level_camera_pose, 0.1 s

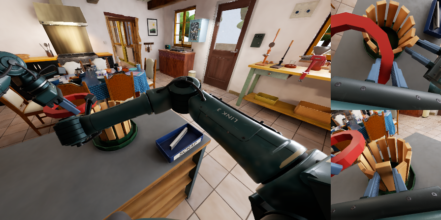R -271 302 378, -19 50 84, 98 0 22, 31. L -377 257 383, 32 90 29, 68 0 -73, 26. Base. Camera 491, 0 56 83, 100 0 0
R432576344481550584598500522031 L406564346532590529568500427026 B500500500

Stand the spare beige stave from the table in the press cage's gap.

R432578344481550584598500522000 L406564346531590530568501427000
